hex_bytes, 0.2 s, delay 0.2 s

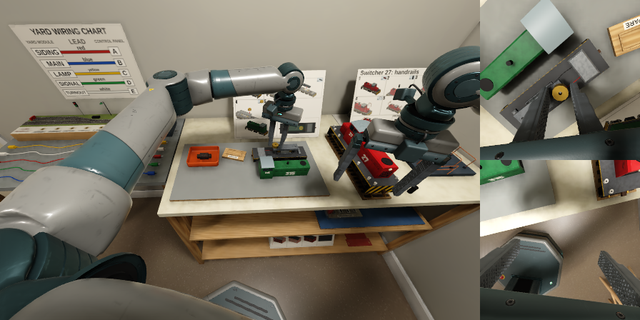R 324 362 262, 0 100 0, 94 0 -33, 128. L 145 466 527, 0 100 0, -88 0 48, 34. Camera 555, 0 73 68, 100 0 0

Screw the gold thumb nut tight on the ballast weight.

8007FF8008008008000008008018007FC802320BD6
